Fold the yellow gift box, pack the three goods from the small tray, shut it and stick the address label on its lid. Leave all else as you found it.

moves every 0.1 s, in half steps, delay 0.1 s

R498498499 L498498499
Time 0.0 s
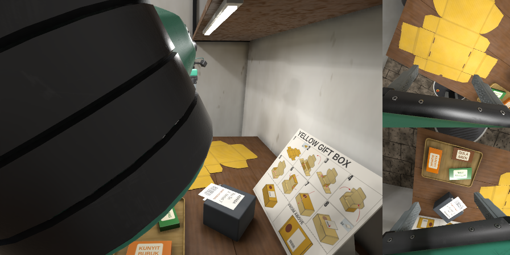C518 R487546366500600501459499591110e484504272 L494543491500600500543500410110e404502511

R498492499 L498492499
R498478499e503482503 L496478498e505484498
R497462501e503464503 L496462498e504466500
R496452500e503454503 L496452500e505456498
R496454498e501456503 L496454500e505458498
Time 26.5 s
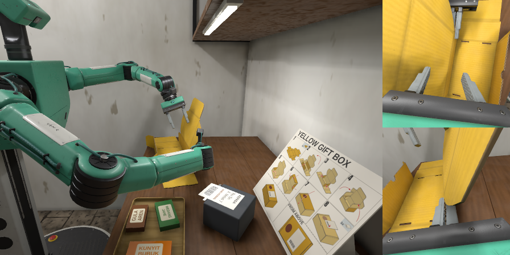C518 R497600468477534591597499525002e447561351 L488577494537587468408530476064e405517580

L521508509
L505502503
hold
hold
L467496511491502502500
L435494525480504506500
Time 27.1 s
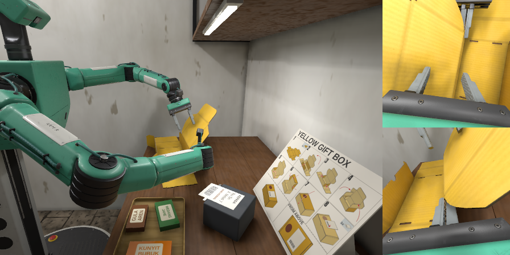C518 R497600468477534591597499524002e446561351 L494579496537587468408530476064e407518578

L413498553472504508500
L408500576469506512500e400540587
L427504601475504513500e400532575
L453510617481502512500e410536556
L468522622483502515500e426536541
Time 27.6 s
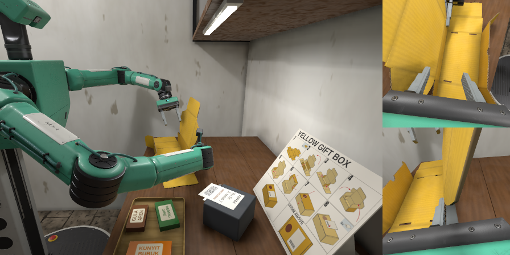C518 R496600468477533591597498525002e446561351 L474578513529580448405518474065e385526598

L482536613483504515500
L511570572481502512500
L541596521483500511500
L544596456491500506500e564552458
L534574415496500501500e563540456
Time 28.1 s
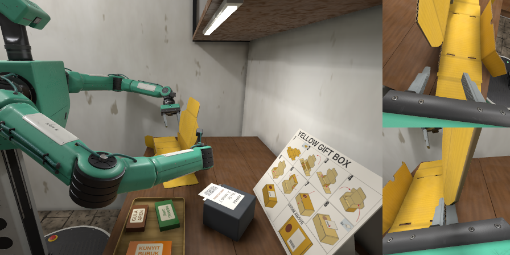C518 R496600468477534591597498525002e446562351 L474593536519573434403502474065e377539601

L516540434500500500500e541522470
hold
L500498498
hold
L496498499
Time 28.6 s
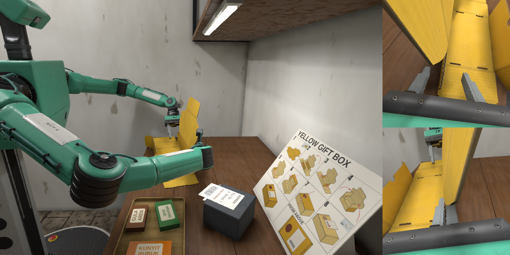C518 R496600468476534591597498526002e447561351 L479604524518572433403500474065e385544596

L475498503502500500500
R498504500 L454498506506500501500
L447496499506500501500
L454498486508500502500
L459500473517502506500e506472501
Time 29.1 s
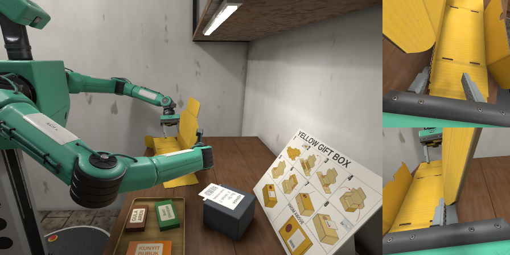C518 R496600468476534591597498526002e447561351 L471604525518574435403500474065e380542599

L463498461525502507500e526458491
L474498451529500508500
L485500448529500506500
L497502446525500497500
L507504448522500490500
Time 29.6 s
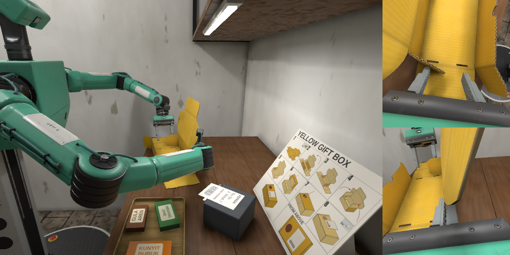C518 R496600468476533591596498526002e447562351 L464604515513587453403501474065e386532597

L520504453523500487500
L533504460521500486500
L539504470517500485500e550486456
L539504480515498487500e542484464
L529502490
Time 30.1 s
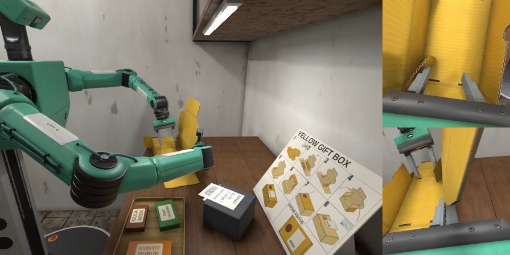C518 R496600468476534591597499526002e447561351 L470605503524593472405517475065e399527587

L519498496
L510498502
L498498502
L472496508495502503500
L449494518487502512500
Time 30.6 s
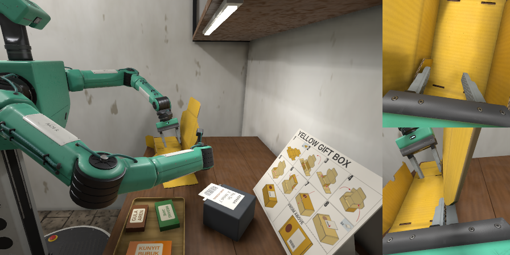C518 R496600468477534591597498525002e447561351 L475606502526593475405520475065e403526583

L445492535479502522500
L455488548472502525500
R496502499 L472492553472502515500
L485496560475500503500e440526540
L480498573476500497500e425526545
